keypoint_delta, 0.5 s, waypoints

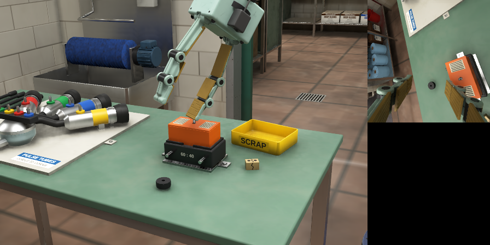R -16 269 853, -49 82 -29, 68 57 46, 80. Camera 424, -1 35 94, 100 4 0

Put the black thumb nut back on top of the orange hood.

R491508446512529523464480598
